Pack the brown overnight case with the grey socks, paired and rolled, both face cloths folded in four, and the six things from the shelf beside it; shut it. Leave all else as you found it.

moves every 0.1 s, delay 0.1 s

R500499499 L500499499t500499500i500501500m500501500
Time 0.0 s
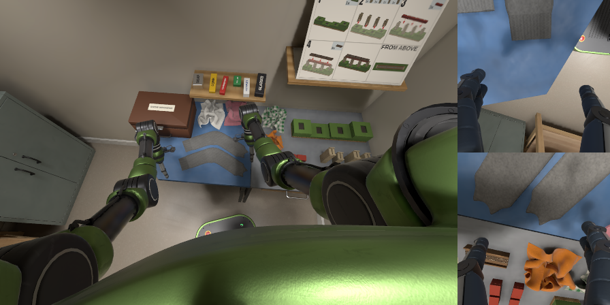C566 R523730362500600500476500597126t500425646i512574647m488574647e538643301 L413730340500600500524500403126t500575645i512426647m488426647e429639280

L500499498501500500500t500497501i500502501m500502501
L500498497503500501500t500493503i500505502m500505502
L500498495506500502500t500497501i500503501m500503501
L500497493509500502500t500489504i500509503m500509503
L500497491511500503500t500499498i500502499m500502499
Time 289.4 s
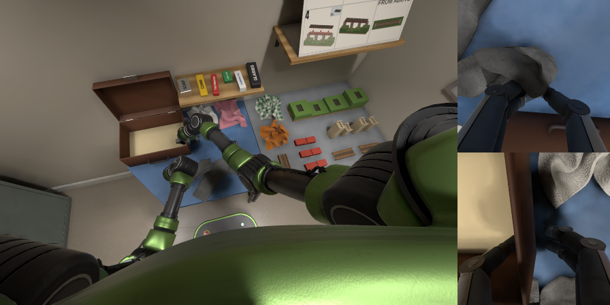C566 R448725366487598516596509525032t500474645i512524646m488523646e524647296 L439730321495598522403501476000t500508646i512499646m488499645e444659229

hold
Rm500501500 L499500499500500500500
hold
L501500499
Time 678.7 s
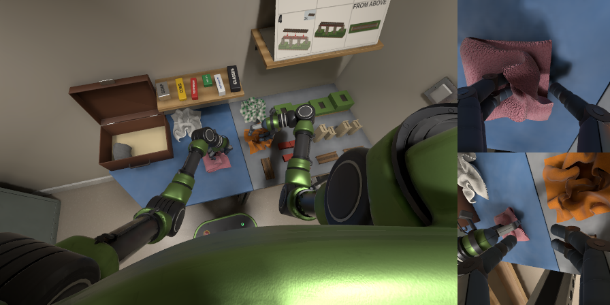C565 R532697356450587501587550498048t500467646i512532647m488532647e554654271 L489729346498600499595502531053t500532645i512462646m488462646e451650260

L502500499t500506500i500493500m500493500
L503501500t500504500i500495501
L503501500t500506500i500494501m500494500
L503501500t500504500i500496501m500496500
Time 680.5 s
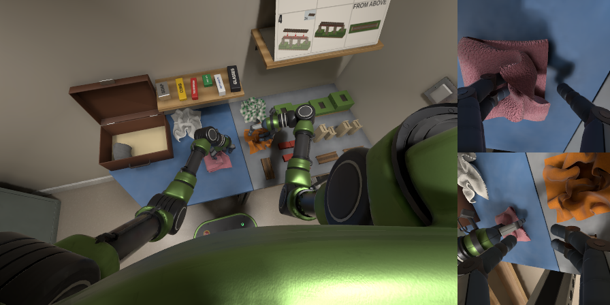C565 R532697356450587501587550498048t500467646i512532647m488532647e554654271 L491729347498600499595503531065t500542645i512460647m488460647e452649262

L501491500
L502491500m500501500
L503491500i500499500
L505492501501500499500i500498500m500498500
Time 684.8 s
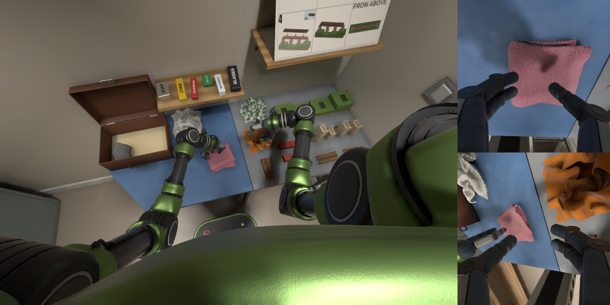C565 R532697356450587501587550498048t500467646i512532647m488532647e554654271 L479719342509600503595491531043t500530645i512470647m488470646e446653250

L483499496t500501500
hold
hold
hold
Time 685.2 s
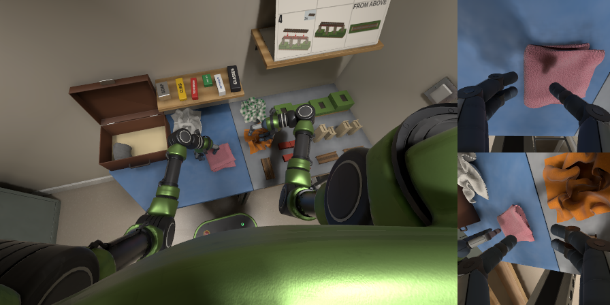C566 R532696361450587501587550498048t500467646i512532647m488532647e554654277 L474718346510599503594489532044t500531645i512470647m488470646e445653253

L500505498501500499500
L500511497
L499516496501500498500
L499517496501499498500
L500516497501499497500
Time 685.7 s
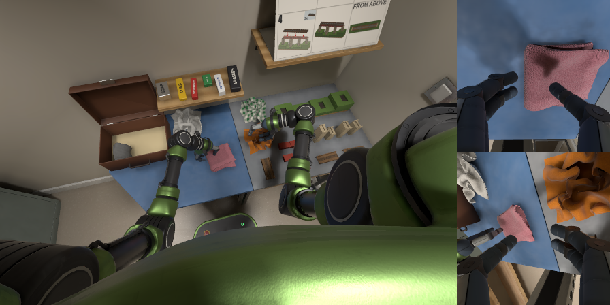C565 R532697356450587501587550498048t500467646i512532647m488532647e554654271 L474722340511599504594488531044t500531645i512470647m488470646e444654248

L500516498
L501516499
L501516499
L501511499
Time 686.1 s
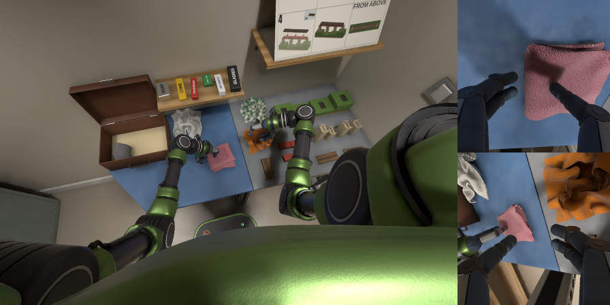C566 R532696361450587501587550498048t500467646i512532647m488532647e554654277 L474727345514599505593486533044t500531645i512470647m488470646e444653252

L500505499
hold
hold
hold
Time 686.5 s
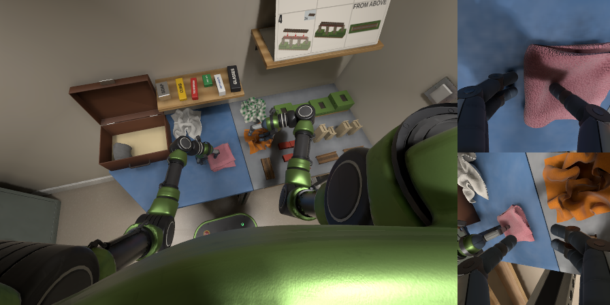C566 R532696361450587501587550498048t500467646i512532647m488532647e554654277 L474729345514599505593485532044t500531645i512470647m488470646e445653253

L500501499t500501501
L500502499
hold
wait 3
L500502499
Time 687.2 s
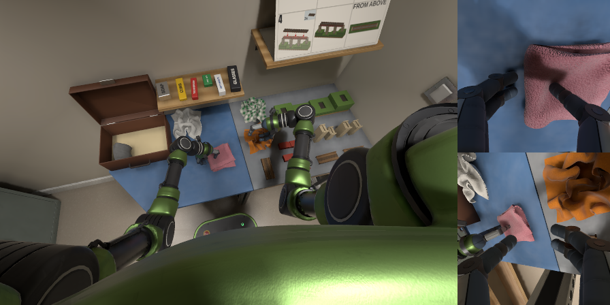C566 R532696361450587501587550498048t500467646i512532647m488532647e554654277 L474730345514599505593485532044t500530646i512470647m488470646e445653253

Lt500502500
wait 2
Lt500498500i500502500m500501500
L502501500t500492498i500506499m500506499
Lt500499500i500501500m500501500
L502501500t500490498i500507499m500507499
L501501499t500499501i500502500m500502500
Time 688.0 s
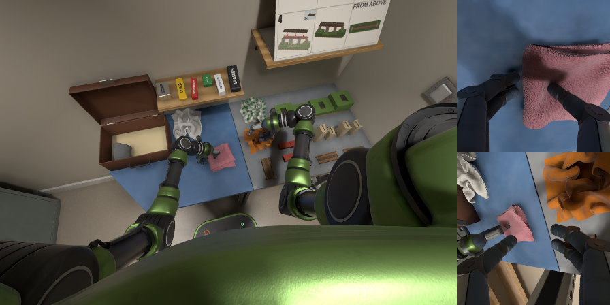C566 R532696361450587501587550498048t500467646i512532647m488532647e554654277 L475730345514599505593485532038t500528644i512473646m488473646e445653254

L502501500t500500501i500501500m500500501
Lt500490497i500508498m500508498
L502501499t500479492i500517495m500517495
L502501499t500474489i500522493m500522493
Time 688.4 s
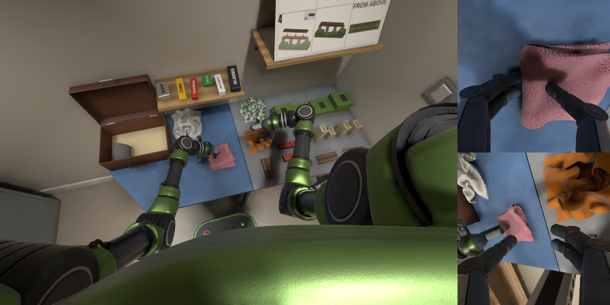C565 R532697356450587501587550498048t500467646i512532647m488532647e554654271 L475730341514599505594485532032t500524644i512476646m488475646e444654250

L502501499t500478491i500518494m500517494
L502501500i500513496m500514496
L502501500t500485494i500513496
Lt500484493m500514495
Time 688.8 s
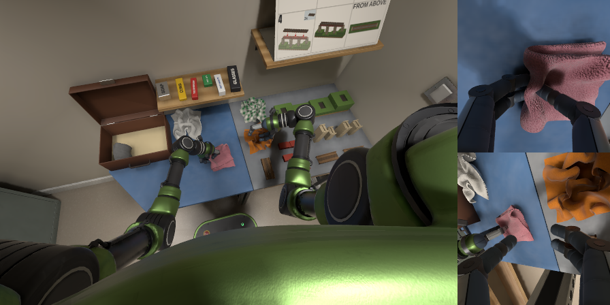C565 R532697356450587501587550498048t500467646i512532647m488532647e554654271 L476731341514599505594485532006t500511640i512488643m488487643e444653250

L502501499i500514495m500515495
L502501500
L503501500t500483492i500515494
Lm500516494
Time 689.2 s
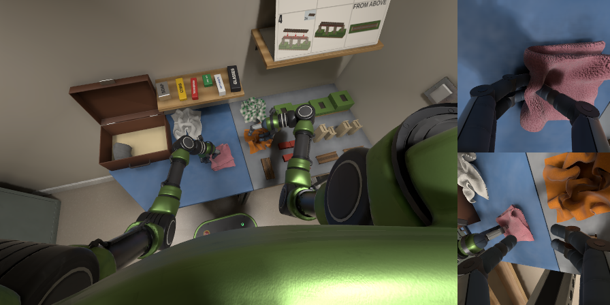C566 R532696361450587501587550498048t500467646i512532647m488532647e554654277 L477730346514599505593485532006t500511641i512488644m488487644e445653255

L502501499
Li500515494
Lt500482492
hold
Lt500482491
Lt500482491i500516493m500517493
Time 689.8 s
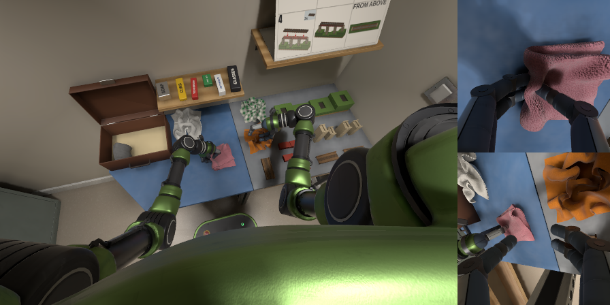C566 R532696361450587501587550498048t500467646i512532647m488532647e554654277 L477729346514599505593485532005t500510641i512488644m488487644e445653255

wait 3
L500495499501501499500
L500489498503501497500
L500480498504502496500
L499473498505502494500
L495468499506503494500i500516493
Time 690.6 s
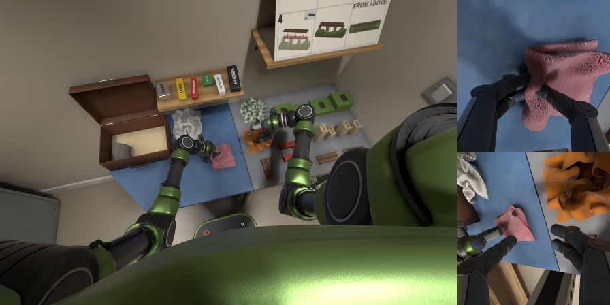C565 R532697356450587501587550498048t500467646i512532647m488532647e554654271 L477727341516598507594482530005t500510642i512489644m488488644e444654248

L490466498506503493500t500481490
L485465498505503493500i500516493m500517493
L481465498505502493500
L479466498505502494500
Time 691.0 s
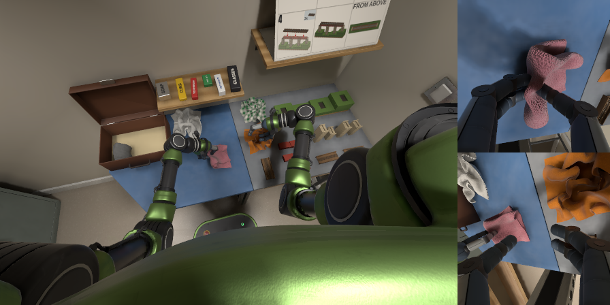C565 R532697356450587501587550498048t500467646i512532647m488532647e554654271 L475716341524596513593473526005t500510642i512489644m488488644e443655244

L478466499505502495500
L479466498504502497500
L480466499503501500500
R500499499 L480467499503500502500
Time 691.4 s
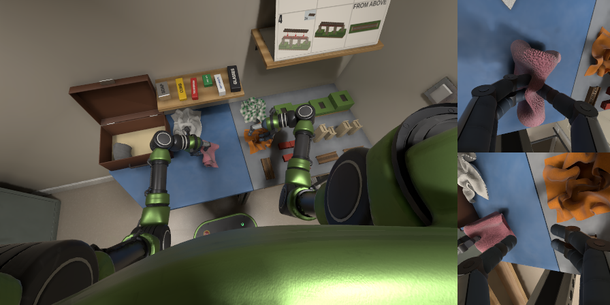C566 R532696361450587501587550498048t500467646i512532647m488532647e554654277 L468704346530594518591466523005t500511642i512489644m488488644e442654245

L479468500
L479469500502500502500
L481471501502500502500
L484476500502500502500
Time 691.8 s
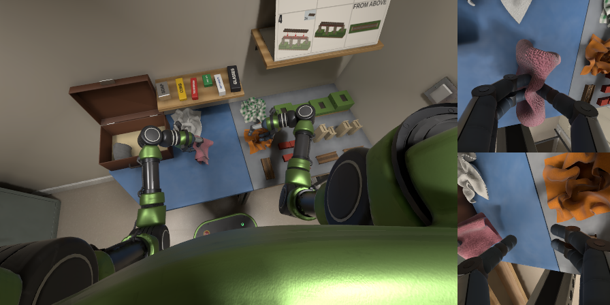C566 R532696361450587501587550498048t500467646i512532647m488532647e554654277 L461693346528594521592468522005t500511642i512489644m488488644e442654245

L487482500502500501500
L492489499
hold
hold
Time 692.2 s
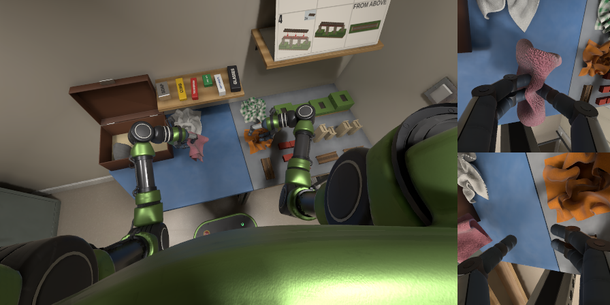C566 R532696361450587501587550498048t500467646i512532647m488532647e555654277 L456686346527594523593469521005t500511642i512489644m488488644e441654246

hold
hold
hold
hold
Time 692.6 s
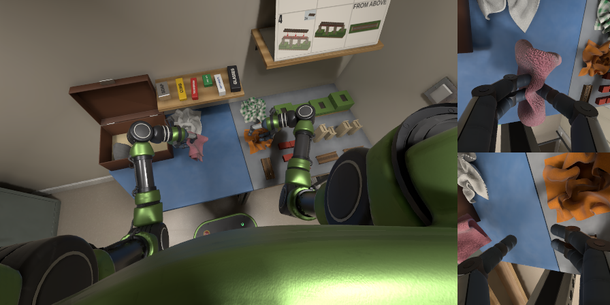C566 R532696361450587501587550498048t500467646i512532647m488532647e554654277 L456686346527594523593469521005t500511642i512489644m488488644e441654246

L501499499
hold
hold
hold
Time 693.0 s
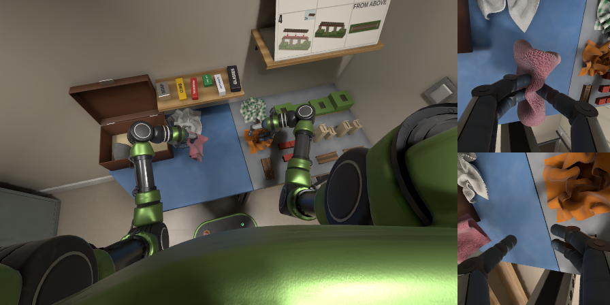C566 R532696361450587501587550498048t500467646i512532647m488532647e555654277 L456685346527594523593469521005t500511642i512489644m488488644e441654246

hold
hold
hold
hold
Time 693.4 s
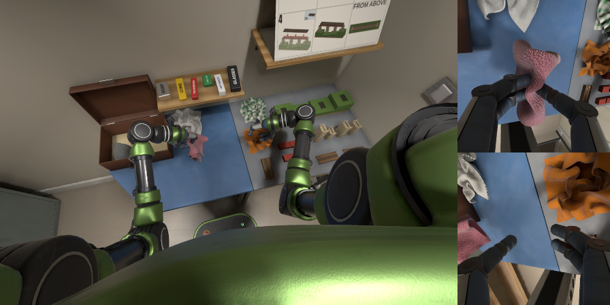C566 R532696361450587501587550498048t500467646i512532647m488532647e554654277 L456685346527594523593469521005t500511642i512489644m488488644e441654246

hold
hold
hold
hold
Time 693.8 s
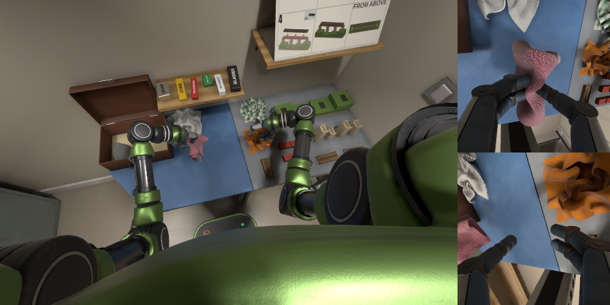C566 R532696361450587501587550498048t500467646i512532647m488532647e555654277 L456685346527594523593469521005t500511642i512489644m488488644e441654246

hold
hold
hold
hold
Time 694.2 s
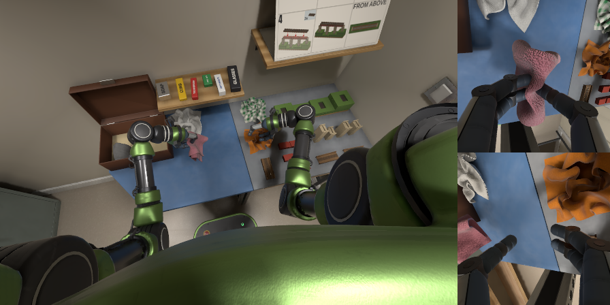C566 R532696361450587501587550498048t500467646i512532647m488532647e555654277 L456685346527594523593469521005t500511642i512489644m488488644e441654246

hold
hold
hold
hold
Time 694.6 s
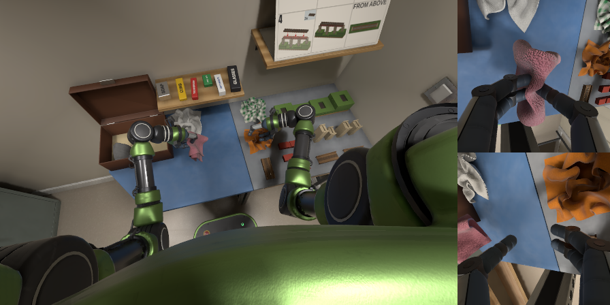C566 R532696361450587501587550498048t500467646i512532647m488532647e555654277 L456685346527594523593469521005t500511642i512489644m488488644e441654246

hold
hold
R496496499500502500500t500501500 L493493499501500501500
R491492499500503500500 L485486500501500502500
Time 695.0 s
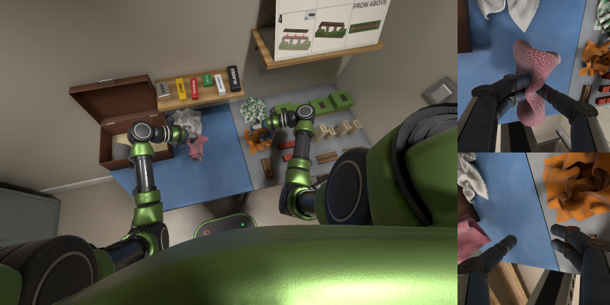C566 R532696361450587501587550498048t500467646i512532647m488532647e555654277 L456685346527594523593469521005t500511642i512489644m488488644e441654246

R485488499500505500500t500505499i500497499m500497499 L475477500502500503500
R480486500500506500500t500503500i500497500m500497500 L467472500503500503500
R475485500500507500500t500506498i500495499m500495499 L460471501503499504500
R472484500501507500500t500502500i500498500m500498500 L454473502503499504500
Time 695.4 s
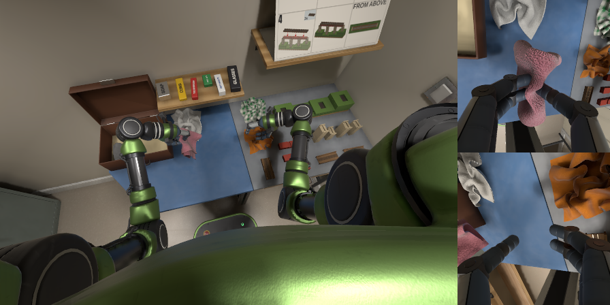C565 R527693357450587504586550493042t500471645i512530646m488530646e553655269 L448679342524594525594471520005t500511642i512489644m488488644e439655243

R470486500501508501500t500504500i500497500m500498500 L450480503503499504500i500516493
R469487500501508501500t500509498i500493499m500494499 L447486503503500504500
R469489500500509501500t500501500i500499500m500499500 L445492503503500503500
R469490499500509501500t500507498i500494499m500493499 L442494504503500503500
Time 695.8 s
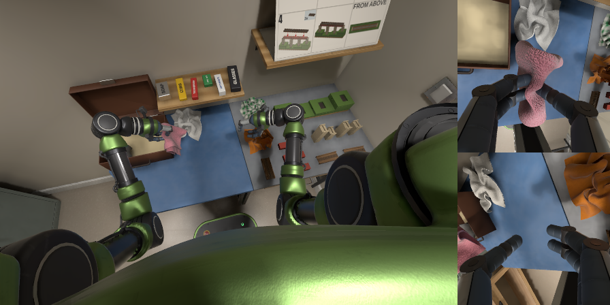C566 R517688362451587509585550486031t500477644i512525646m488525646e552655269 L431672348519594529595475521005t500511642i512489644m488488644e436653253

R467492500500510501500t500497502i500500501m500499501 L442496506502500503500
R465493500501510501500t500502500i500498500m500498500 L444497508502500503500
R461495500501511502500t500510497i500492498m500493498 L451498512
R458497500501512502500t500500501i500499500m500500501 L458500516
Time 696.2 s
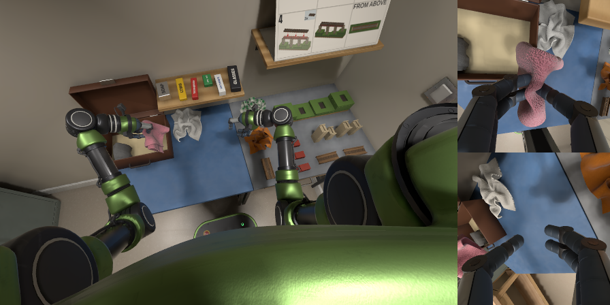C566 R505685363452586514583550476028t500478645i512523646m488523646e551655265 L411670350516594531595477520005t500511642i512489644m488488644e429650259

R455499499501513502500t500505499i500495499m500495499 L465503521499502500500
R454499500501513502500t500496503i500500502m500501502 L472506523
R459499500501511502500t500501500i500499500m500499500 L479507522498503500500
R467499500501508501500t500507498i500495499m500495499 L486506518
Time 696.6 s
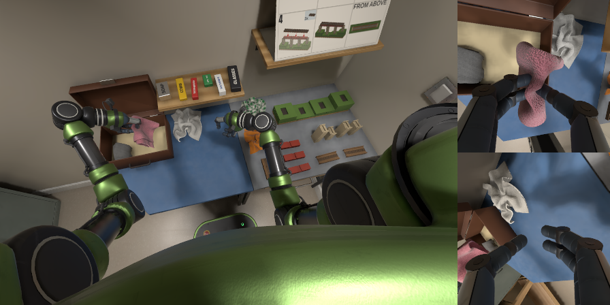C566 R490685363453585522577552464021t500481645i512519646m488520646e551655261 L399672358517594530595477518005t500511642i512489644m488488644e421646267

R480499499501505501500t500499500i500500501m500499500 L492503511
Rt500497501i500501501m500500501
hold
hold
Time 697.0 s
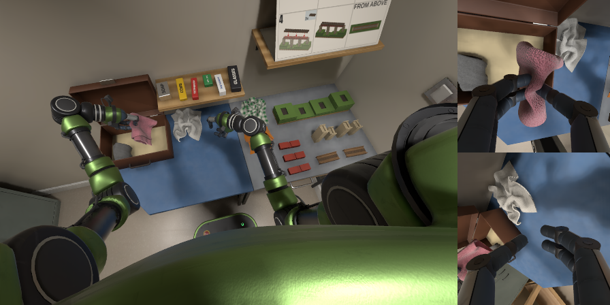C566 R483685363454585525575553460020t500481645i512518646m488519646e551655260 L396674361517594529596477517005t500511642i512489644m488488644e418643272

hold
hold
hold
hold
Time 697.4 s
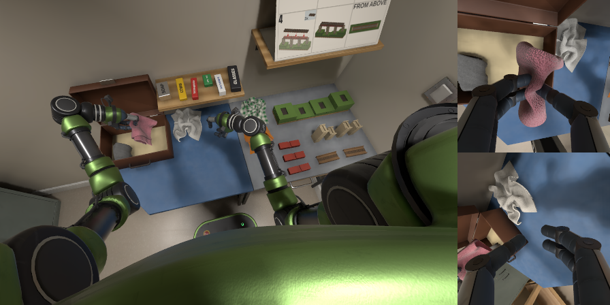C566 R483685363453585525575553460022t500480645i512519647m488519647e551655260 L396673361517594529596477518005t500511642i512489644m488488644e417643272

R501500500
hold
hold
hold
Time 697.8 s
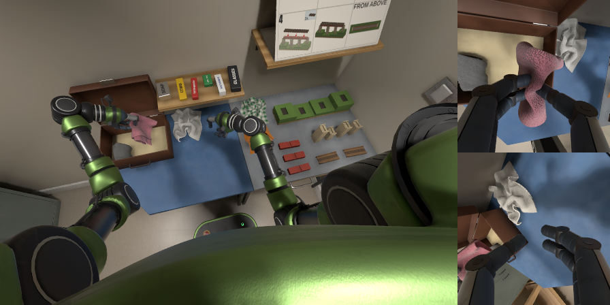C566 R483685363453585525575553460022t500480645i512519647m488519647e551655261 L396673361517594529596477518005t500511642i512489644m488488644e417643272

R501499499
R501501499 L501501499
R501507499e500508501 L501506499e499506502
R501516499e500516501 L501515499e499515502
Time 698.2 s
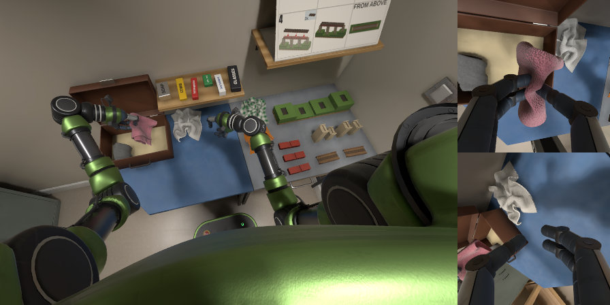C566 R483685363453585525575553460022t500480645i512519647m488519647e551655261 L396674361517594529596477518005t500511642i512489644m488488644e417643272

R501524499e500524501 L501524499e499523501
R501531499e500526501 L501531500e500526501
R501530499e500526501 L501530500e500526501
R501528499e500526501 L501528499e500525501
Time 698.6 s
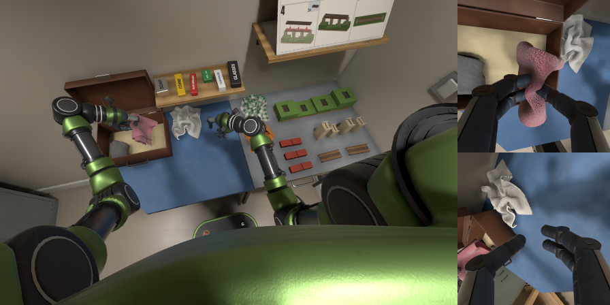C566 R487689358453585525575553460022t500480645i512519647m488519647e555656255 L400677356517594529596477518005t500511642i512489644m488488644e422644266

R501524499e499526502 L501524499e499525501
R501524499e499526502 L501523499e499525501
R501524499e499526502 L501523499e499525502
R501524500e499526502 L500524499e499525502
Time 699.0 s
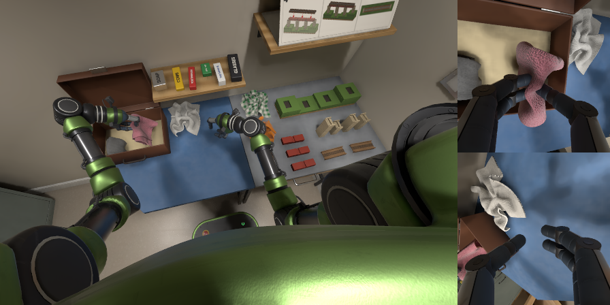C566 R485687363453585526575553460022t500480645i512519647m488519647e552654260 L398675362517594529596477517005t500511642i512489644m488488644e419641272

R500521500e499526502 L500521499e499525502
R500514499e499521502 L500513499e498519502
R500506499 L501505499
hold
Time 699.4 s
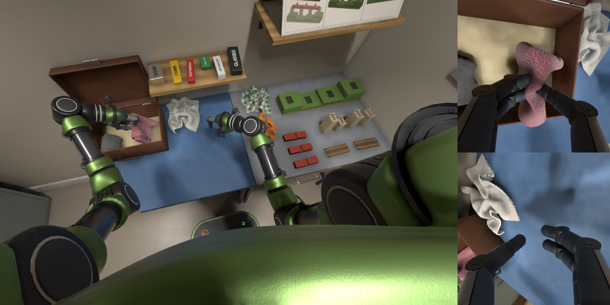C566 R485688362453585525575553460022t500480645i512519647m488519647e553658259 L398677360517594529596477518005t500511642i512489644m488488644e420645271

hold
hold
R501500499
hold
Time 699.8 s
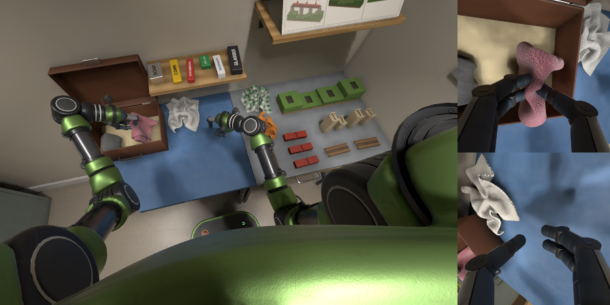C566 R485688362453585525575553460022t500480645i512519647m488519647e553658260 L398676360517594529596477518005t500511642i512489644m488488644e420645271

hold
hold
hold
hold
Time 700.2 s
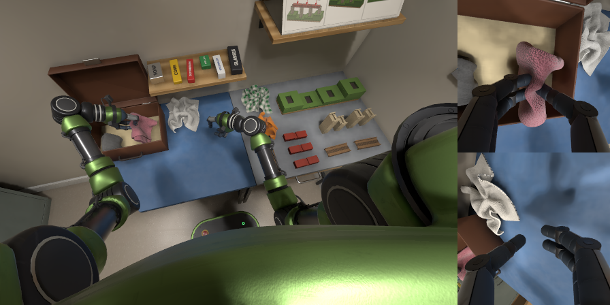C566 R486688362453585525575553460022t500480645i512519647m488519647e553658259 L398676360517594529596477518005t500511642i512489644m488488644e420645271

hold
L506499502499501498500
L511500505497501496500
L516501508495501494500
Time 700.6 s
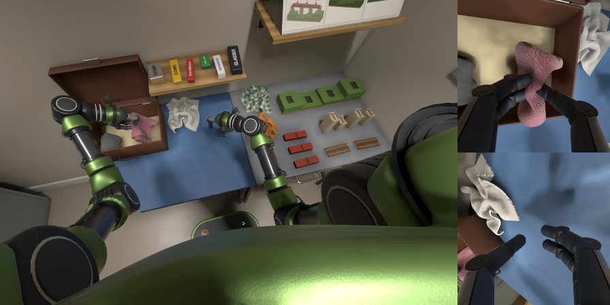C566 R486688362453585525575553460022t500480645i512519647m488519647e553658260 L399676360518594528595476518005t500511642i512489644m488488644e420645271

L517502510494501492500
L513506509494501490500
L507510508493501489500
L501518506493501489500t500480490
